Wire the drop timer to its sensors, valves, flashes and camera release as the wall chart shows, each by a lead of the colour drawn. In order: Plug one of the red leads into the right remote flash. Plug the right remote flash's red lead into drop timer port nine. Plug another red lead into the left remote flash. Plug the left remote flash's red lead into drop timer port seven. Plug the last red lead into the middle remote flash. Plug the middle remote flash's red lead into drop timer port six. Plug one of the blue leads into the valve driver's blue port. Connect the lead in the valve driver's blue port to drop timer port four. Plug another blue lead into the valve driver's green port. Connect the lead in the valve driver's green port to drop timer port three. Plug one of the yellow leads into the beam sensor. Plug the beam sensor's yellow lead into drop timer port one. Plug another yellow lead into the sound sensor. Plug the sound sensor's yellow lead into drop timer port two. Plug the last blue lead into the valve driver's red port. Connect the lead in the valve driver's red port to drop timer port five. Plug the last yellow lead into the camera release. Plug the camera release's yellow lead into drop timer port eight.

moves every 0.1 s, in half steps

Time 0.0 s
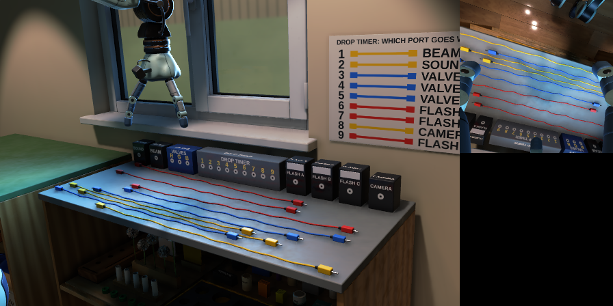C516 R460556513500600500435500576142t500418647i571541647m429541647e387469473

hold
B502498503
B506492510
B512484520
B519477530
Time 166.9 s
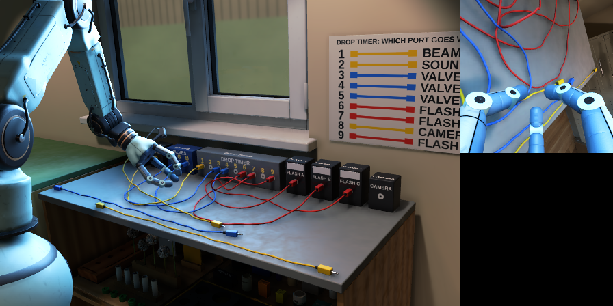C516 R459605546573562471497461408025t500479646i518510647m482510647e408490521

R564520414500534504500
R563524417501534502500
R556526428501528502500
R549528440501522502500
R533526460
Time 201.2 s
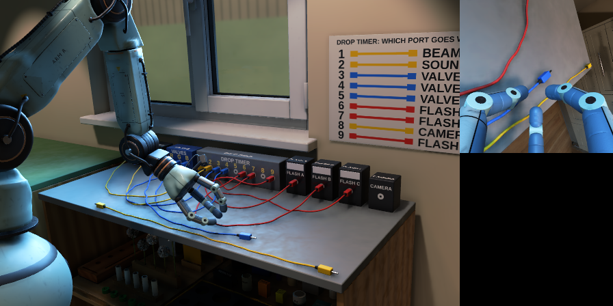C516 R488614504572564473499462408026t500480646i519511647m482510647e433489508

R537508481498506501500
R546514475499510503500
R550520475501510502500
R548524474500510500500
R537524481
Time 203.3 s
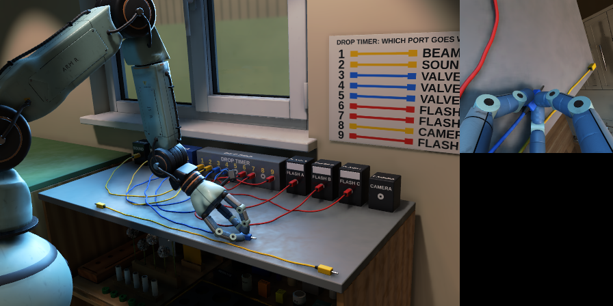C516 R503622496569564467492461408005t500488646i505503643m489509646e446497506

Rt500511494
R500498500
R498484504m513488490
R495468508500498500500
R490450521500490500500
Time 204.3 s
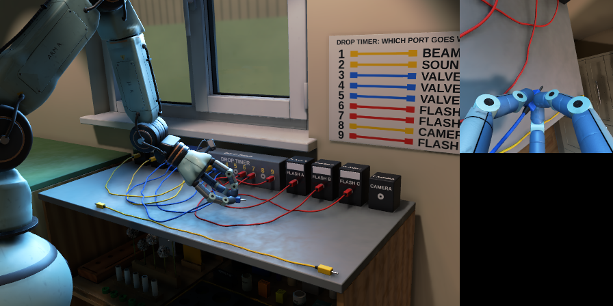C516 R497605514578562490520460410005t500488646i504502642m488508646e433483502

R478480581501462497500t500512493i494497496m514485489
R479486582501460497500t500511494i496498497m512485490
R480492584501460497500t500513493i494497496m515484489
R480496584501460497500t500515492i492496495m517483487
R482500583502462496500t500517490i490495493m519482484
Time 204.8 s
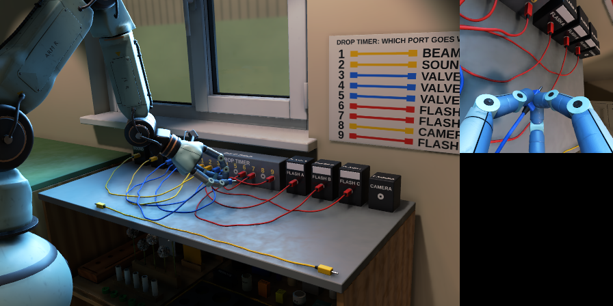C516 R492602538578560518549459423004t500488646i503502641m488508646e429482504

R486504585502460496500i491495494m519482485
R487508584503460498500
R489510586502460499500
R492514584503460498500
R496518583503460498500m518481484
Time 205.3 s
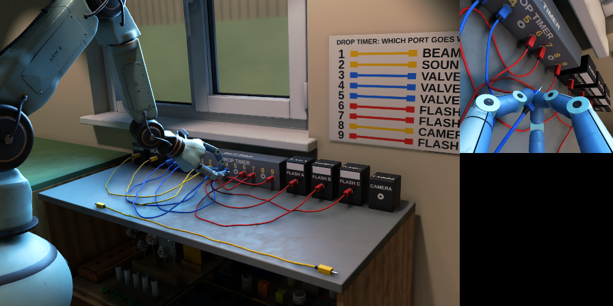C516 R489605562568557546573459445004t500488646i503502641m488508646e430486508

R501524583503460498500
R504526581503462498500t499517490i493496495
R509530573503466498500t500517491i488493492m521487486
R514532562502472499500
R518530546502482499500
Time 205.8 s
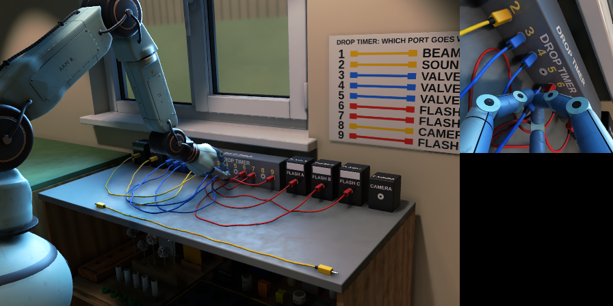C516 R491612582552555565585458468003t500488646i502502642m489508646e437497513

R515524531503492501500
R510514515
Rt500514493i492495494m518488489
Rt500511495i495497497m514490492
hold
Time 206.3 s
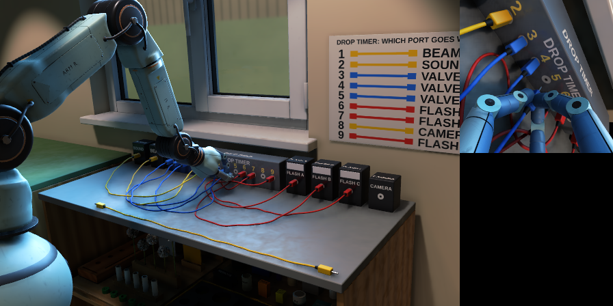C516 R492614585551555567585458469004t500488646i503502642m488509646e439501515

hold
R501498502502500499500t500512494i494496496m515489491
R503498505503500498500m516489490
R503500508505500497500
R503500508
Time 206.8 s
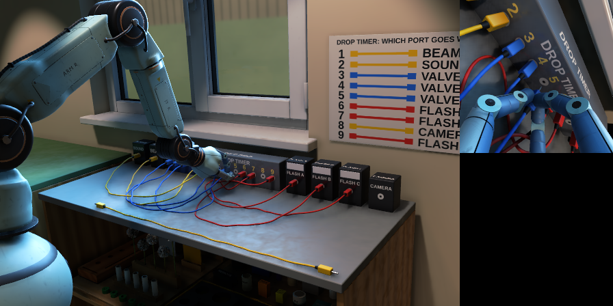C516 R493614586552552568585458468004t500488646i503502642m489509647e439502515

hold
hold
hold
R501502502501502497500
R503504505
R504502507502502499500
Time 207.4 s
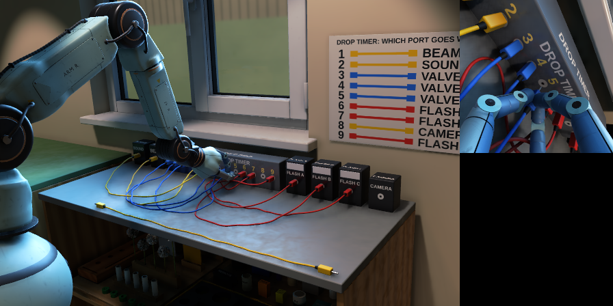C516 R493614587553551568584457467004t500488646i503502642m489509647e439503516

R505500508
R506500510
R508500512
R510500512
R511500514t500513493i493495495m516488490
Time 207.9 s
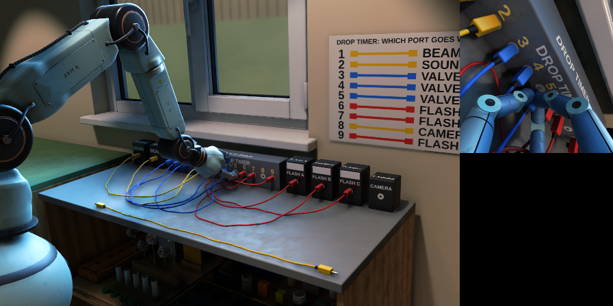C516 R495614589553551568584457466004t500488646i502502642m488509647e439504516

R512500516t500515492i491494494m519487488
R512502516t500517491i489493492m521486486
R514502517t500518490i488493491m522486485
R514502517
hold
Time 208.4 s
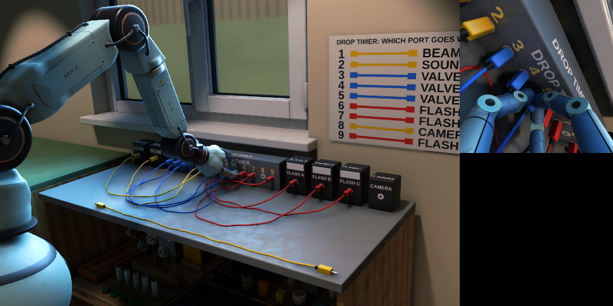C516 R496614591553551567584457466003t500488646i502501641m488508646e440505517

hold
R506502506
R503502501t500512493i495497496m516490490
R501502497t500500498i506503502m504496497
R500500496t500492500i515508505m495501500
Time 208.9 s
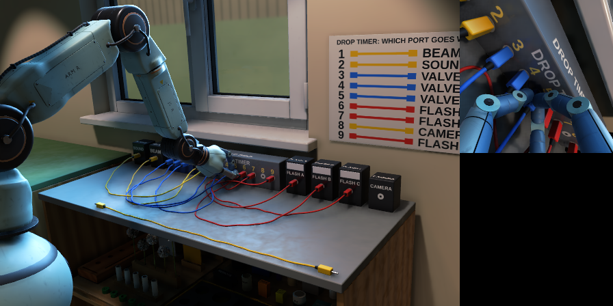C516 R496614591554551567584457466006t500487646i504503642m489508646e440505517

R497490488t500491500i516509505m493502500
R491480475500500500500t500492501m492503501
R490468454500508500500i505503502m493503501
R494462435498516501500t500499500i501501500
R501462416497526502500t500501500m500499500
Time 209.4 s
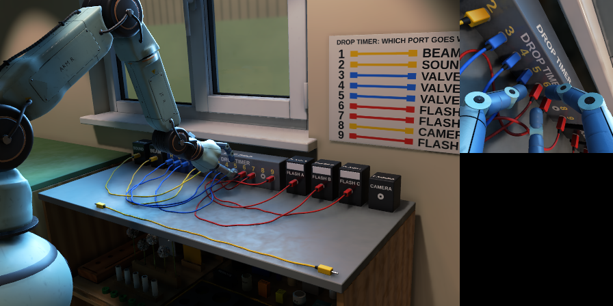C516 R494607579558551563581457460028t500478647i518510647m480511647e437497513

R509470406497534502500m502499500
R516476399498538504500t500501500
R521482396498538504500m501500500
R525486394497540502500
R526490396497540502500
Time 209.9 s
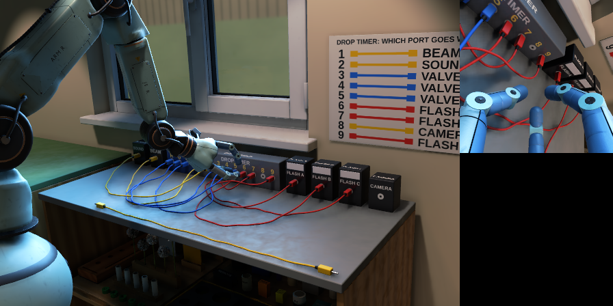C516 R499601551574554539564458436025t500479647i517510646m482510647e434486505

R528492396498540504500
R529496398498538504500
R533498396498538504500
R534500397498538504500
R535502399498540504500
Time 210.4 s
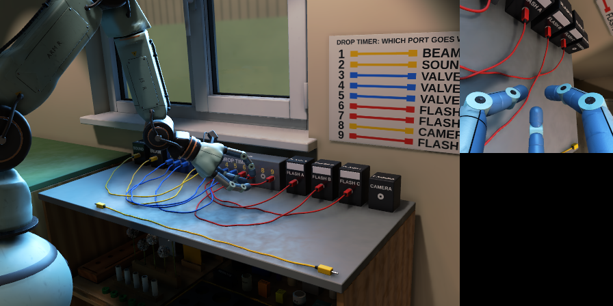C516 R507601522581558512541460418025t500479647i517510646m482510647e436482498

R535504399498540504500
R536506401498538504500
R538506400499538503500
R541510400500538504500
R542512402500538504500
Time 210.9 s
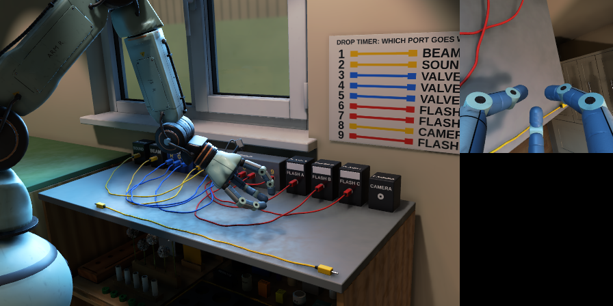C516 R517603494578561484512461409025t500479647i517510646m482510647e442482492

R542514402499538503500
R543518404499538503500
R544522403500538504500
R545526407500536504500
R541528424501530502500
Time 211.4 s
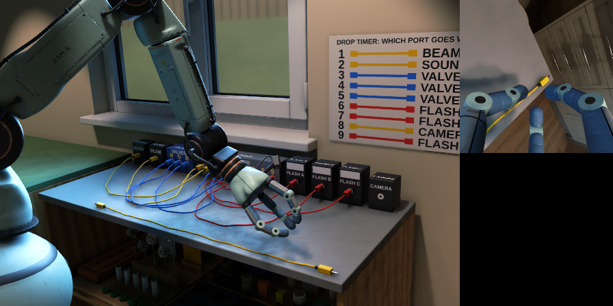C516 R528608468566564460482461410025t500479647i517510646m482510647e453487485

R539532435501524502500
R528528456501514502500
R518522476500506500500
R508510490
hold
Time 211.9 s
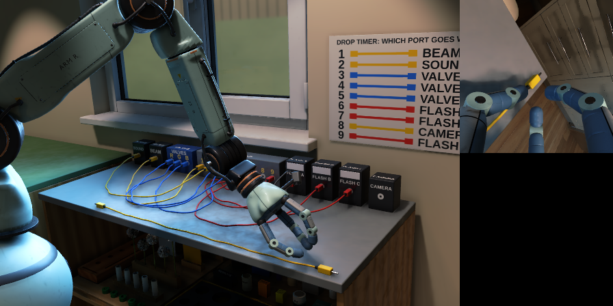C516 R533614459561564454474462411025t500479647i517510646m482510647e460494482

R500500500
hold
R502502499
R510504494
R519508488
R527518483
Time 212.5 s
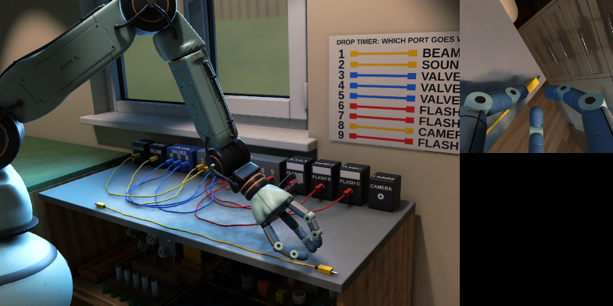C516 R536615457562564454474462411025t500479647i517510646m482510647e462495481

R532528479
R527528483
R516526488
R509520492
R505514497
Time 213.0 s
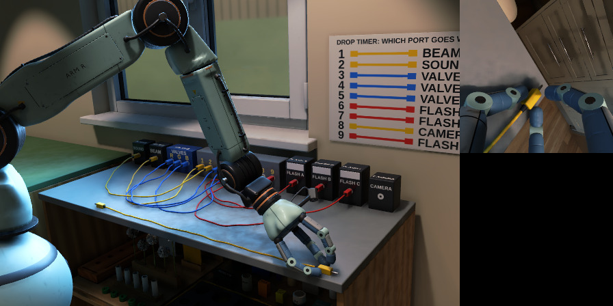C516 R541622454562564454474462411025t500480646i517510646m482510647e467502479

R502508499
hold
hold
Rt500503501i496497500m504497500
Rt500508501i492495500
Rt500503501i495497500m504497500
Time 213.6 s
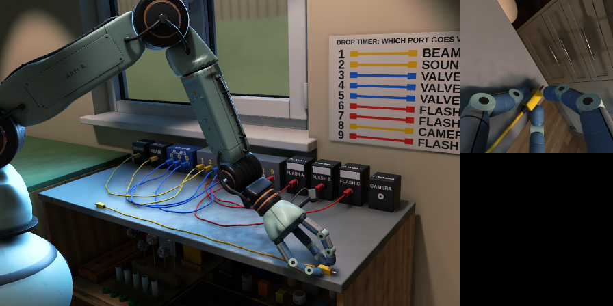C516 R541622454562564454474462411017t500485646i514508646m486509647e467503479

Rt500504500i496498500m504497500
Rt500502499i497498498m504496498
Rt500510495i489493493m512491492
R500502500t500515491i482489487m519487486
Rt500514492i486492491m517487488
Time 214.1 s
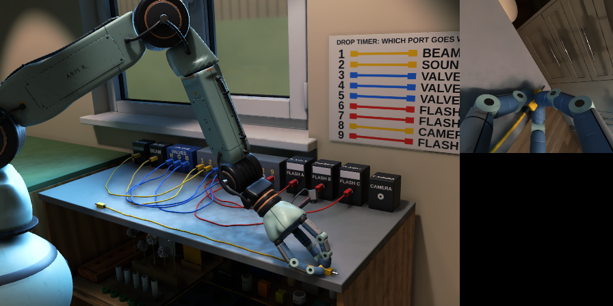C516 R541623453562564454474462411006t500488646i505503642m489509646e468503479

Rt500511494i493496496m513489491
Rt500512493i492495495m515487489
Rt500514492i490494493m517486487
Rt500516491i488493491m519484485
Ri488493492
R500500500m519484486
R499486503
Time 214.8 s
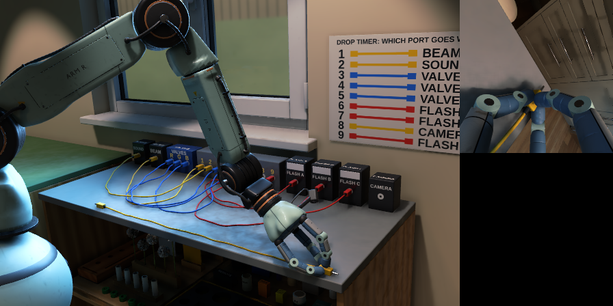C516 R541622453562564454474462411005t500489645i505503642m489509646e468503479

R500470504501498502500
R504454514500490500500t500511495i495498498m513486491
R509446521499480498500i496498498m512486491
R514448529499472498500t500511494
R520454535499466498500
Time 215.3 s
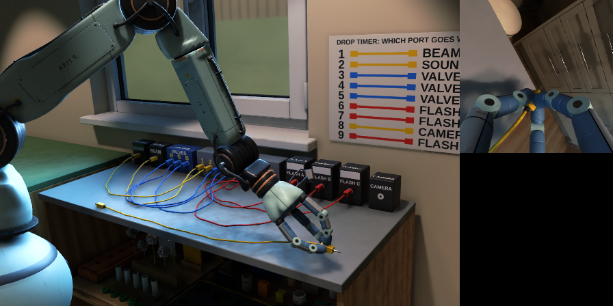C516 R543611458568564463486461409004t500488646i503502642m488509646e462494478

R526464540499464498500
R529472541499464498500t500512494m513486490
R532476546501462497500t500512493
R531482549501462497500t500514492i494497496m516484487
R534488549501462497500t500516491i492496495m518483486
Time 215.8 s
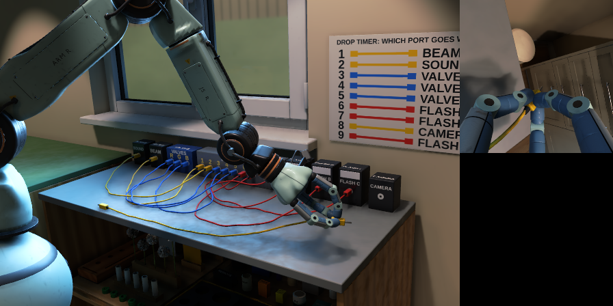C516 R551603471577562487517460410004t500488646i503502642m488508646e460489475

R535492547501464497500t500517490i491495494m519482485
R536496548502464496500
R537498550502462496500
R537502550502462496500t499517490m518481484
R539504549502462496500
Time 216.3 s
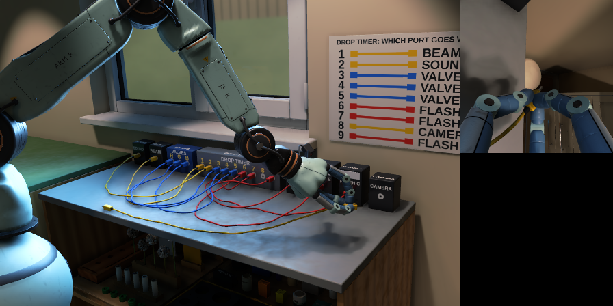C516 R561602484579560514544460420004t500488646i503502642m488508646e463493473

R537506550502462496500
R536508548501462497500
R537512547502462496500
R537514547503462498500t499517490i493496495
R537516547503462498500
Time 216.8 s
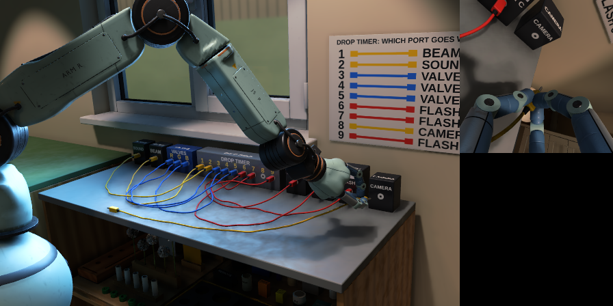C516 R571605498571557540568459439004t500488646i503501641m488508646e470503470

R537518547503462498500
R536522546503462498500
R536524546503462498500
R534526542503468498500
R530526540503474498500t499517490i494496496m519481484
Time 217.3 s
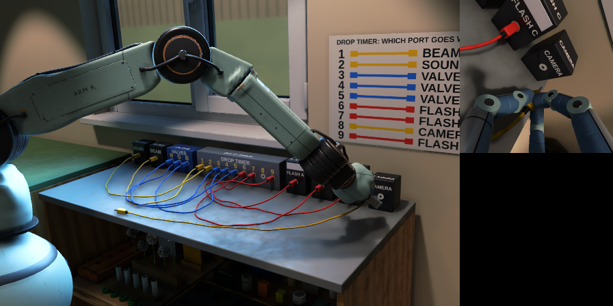C516 R581610511555556562583458464004t500488646i503501641m488508646e479521467

R523524533502484499500
R516520525
R509510513502498499500t499515492i497499499m516482487
Rt499512493i502501501m512484489
Rt499513493m513483489
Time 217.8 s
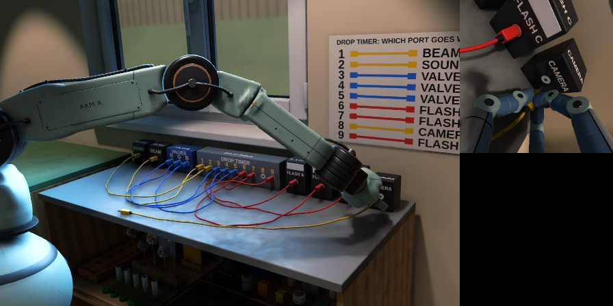C516 R584614516550555567586458470004t500488646i503502642m488508646e481532467

Rt499514492
Rt499514492m513484489
Rt499511494i504501502m510488492
R500500504497498502500t499509496i505502503m508489494
R504500509493496507500t499509496i497499499m509490494
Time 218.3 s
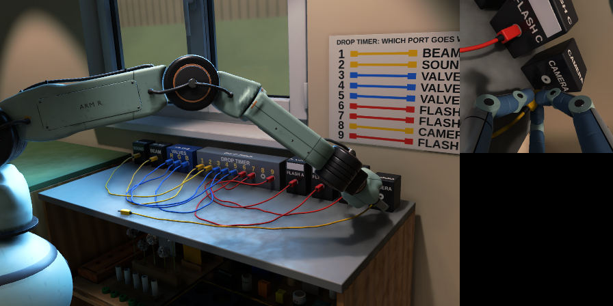C516 R584614516550556567586458471007t500488646i507503644m488508646e481532468

R504500509493498507500t499509496i495498497
R504498507493498504500
Rt499509495i501501500m508489494
Rt499511494i499500500m510487492
Rt499512493i497498498m512486490
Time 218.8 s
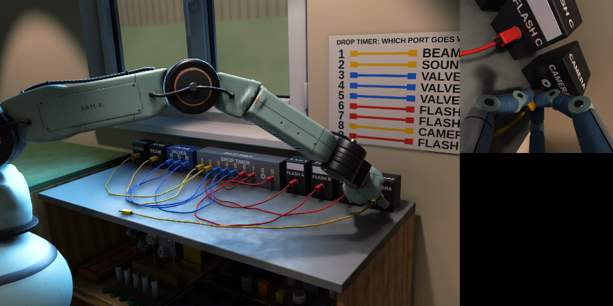C516 R585614518546560565588460474005t500488646i505503642m488508646e481533468

Rt499509496i501501501m508489494
Rt499509495i501500500m509488493
R501500502t499512494i497498498m512486491
R502500503t499511494i495497497m511488492
R503502505502500499500t499509496i501501501m508489494
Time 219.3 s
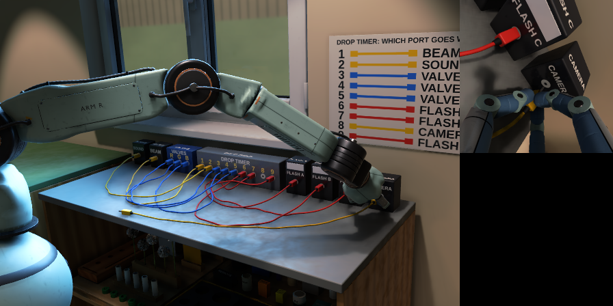C516 R585614518546560565588460474005t500488646i504502642m488508646e481534468

R504502507t499510495i499500500m510488493
R505500508t499512493i497498498m512486491
R506500510t499513493i495497497m513486490
R508500512t499513493
R510500512t499513493
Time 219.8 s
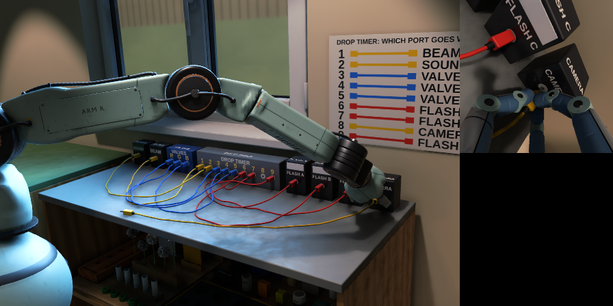C516 R587614520547560565588460474005t500488646i504502642m488508646e482537469

R511502514t499514492i494496496m515484489
R512502519t499516491i491495494m517483487
R511502517t499518489i490494493m519483485
R511502517t499518489i491495494
R511504517t499518490
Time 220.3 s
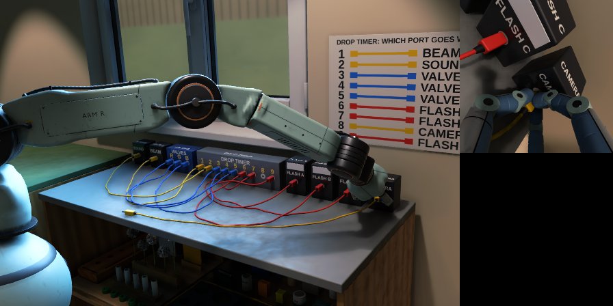C516 R589614522546560565588460474004t500488646i503501641m487507645e482541470

R509504513t499518490m519484486
Rt500517491i489495493m521489487
hold
hold
R503504505t500509496i495498497m511494494
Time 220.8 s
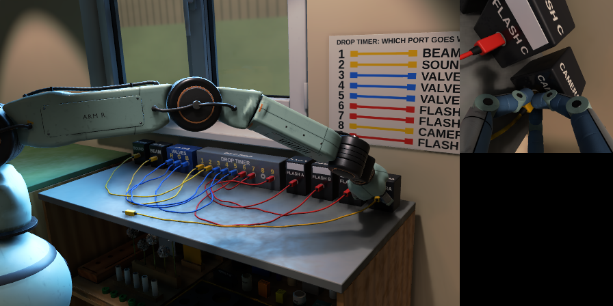C516 R589614523546560565588460474004t500487646i502500640m487506645e482542470

R500504500t500500499i501500500m500499500
R499504498t500498500i502501500m498501500
R498506494502502499500t500498500
R491506487503502498500
R487504480503502498500t500502499i505504504m502499499
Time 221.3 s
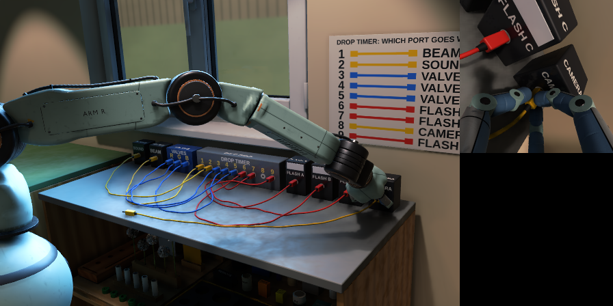C516 R588615521548558566587460473010t500484646i506502641m485508646e482539469

R485504476503502498500t500505498i500502502m506497498
R485506476503502498500i498500501m507496498
R490504485502502499500i498499499m504498498
R497502495t500502500i497498499m502499499
R502498503t500503499i497499499m502499499
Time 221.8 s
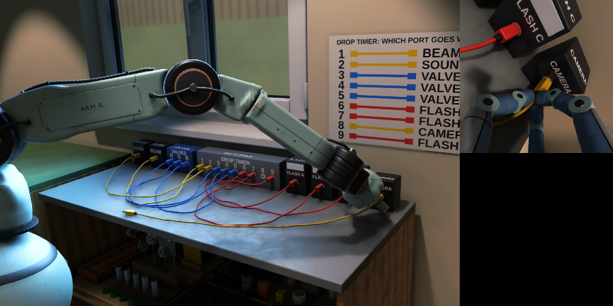C516 R585616517549556566586459470003t500489645i506503643m491505644e482534468

R504498507t500503499i497498499m503498499
R506496510t500504498i496498498m504497498
R509496513t500503499i497499499m503499499
R510496515t500502500i499500500m502500500
R511496517
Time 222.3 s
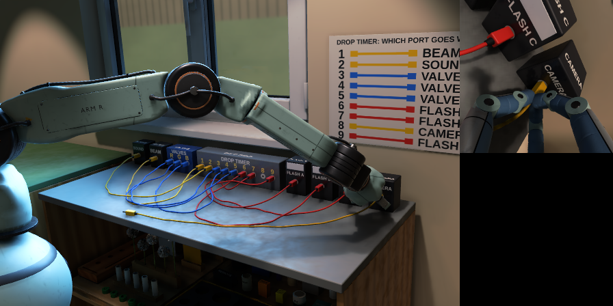C516 R587614519549557566586459470000t500489645i501500641m490505644e482535468

R510498515
R510498515
hold
hold
R503502508
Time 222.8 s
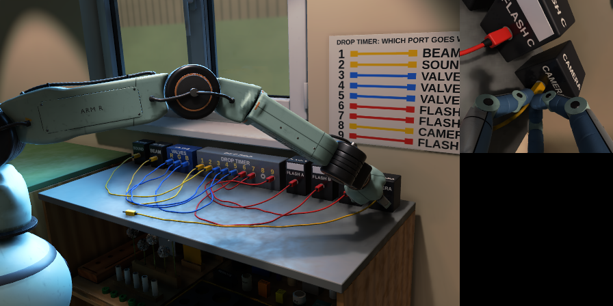C516 R587614519549557566587459471000t500488645i501500640m490505645e482536469

R499502503t500501499i506505504m501500499
R498502501t500495500i512508505m496503501
R497498499t500492501i516509506m493505502
R491490494t500492501i517510506
R480478487500498500500i509505502
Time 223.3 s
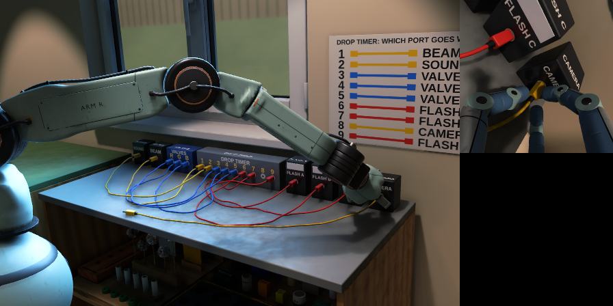C516 R585613518549556566586459471022t500480646i516509646m484510647e481533469

R458466482500490500500m498501500
R436462482498482501500
R415464486498472501500
R402470492498462501500
R395476496497458502500
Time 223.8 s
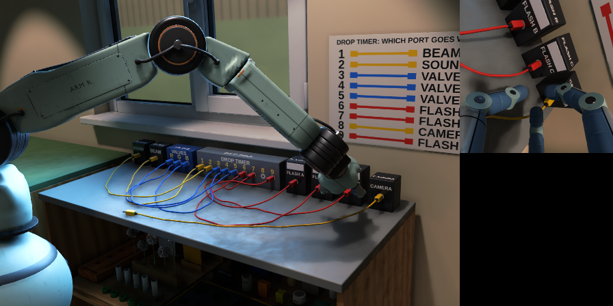C516 R564604515533557575590458491025t500479646i518510646m483510646e477515466

R393482500498458504500
R392486505498460504500
R394490509497460502500
R392492510498458501500
R391496511498456501500
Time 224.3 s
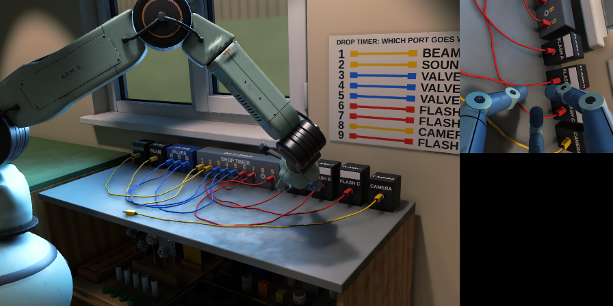C516 R535601517505559581588459525026t500479646i518510646m483510646e471503466

R390498514497456502500
R394498516497460502500
R391500515498458501500
R389502516498458501500
R392504517497458502500
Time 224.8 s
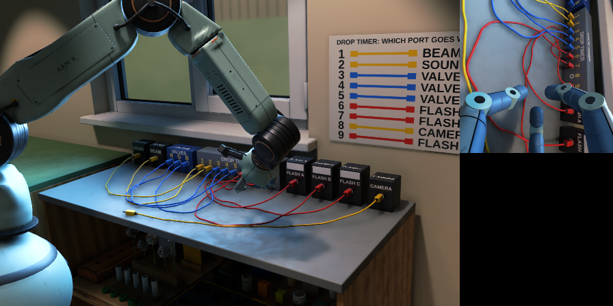C516 R505600522476561576573460555026t500479646i518510646m483510646e466496470

R390506518496458500500
R393508519497460499500
R391510520498458501500
R394510520498458501500
R393512521497458499500
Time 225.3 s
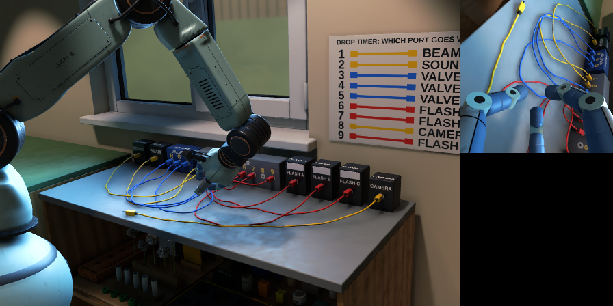C516 R476603527451562561548461579026t500479646i518510646m483510646e460492478

R393514521497460499500
R395518522497460499500
R396522524499460498500
R397524525499460498500
R410526522497468499500
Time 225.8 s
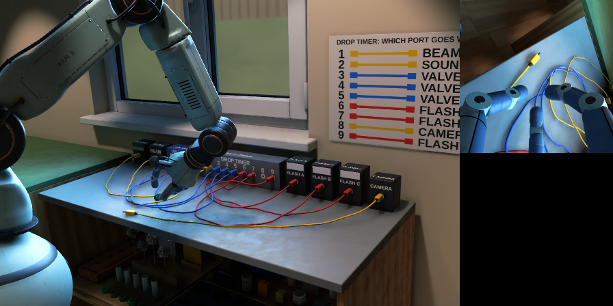C516 R448608533434564539516462591026t500479646i518510646m483510646e453491490

R423530521497474499500
R446526516500484500500
R466522510
R486512504
hold
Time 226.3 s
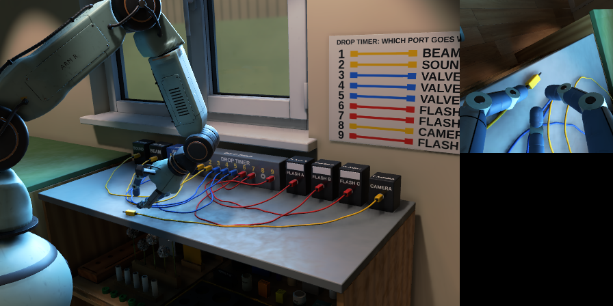C516 R437614536431564532507462592026t500479646i518510646m483510646e450494498

hold
R491504504
R478510510
R466520514
R462528515
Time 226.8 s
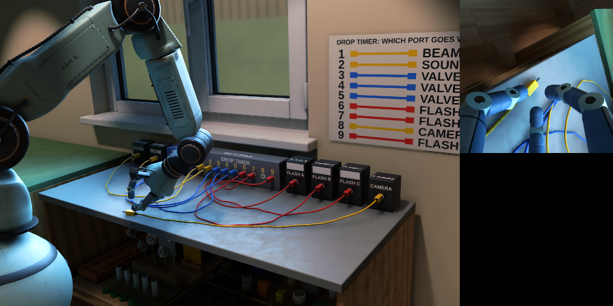C516 R432617538431564532507462592026t500479646i518510646m483510646e449495500

R470530512
R481526507
R491522504
R495514503
R497508502
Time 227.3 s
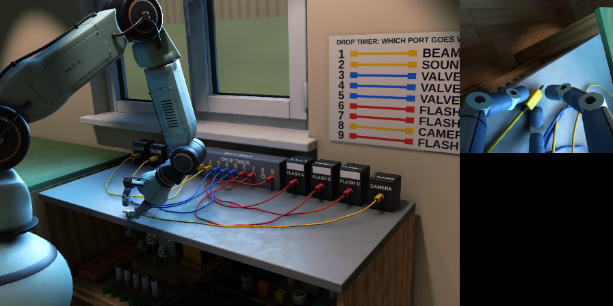C516 R428622540430564532507462592024t500481645i518510646m483511646e450499504

Rt500499501
Rt500508501i491495500m507495500
Rt500503499i492496497m507495497
Rt500510495i483490491m516490491
Rt500514492i479488486m521486486
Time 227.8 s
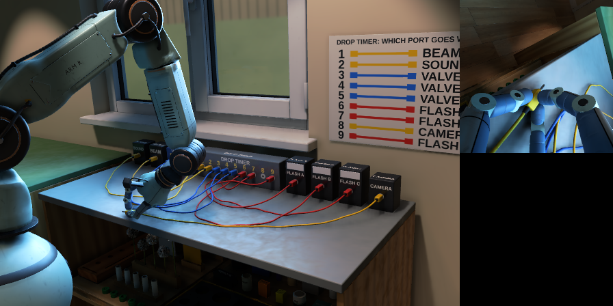C516 R428623540431564532507462592007t500486644i506504642m490508644e450500504

Rt500512495i487492492m515489491
Rt500509497i496497498m511490494
Rt500510495i494496497m513489491
Rt500512493i493495495m516487488
Rt500514492i491494493m518485486
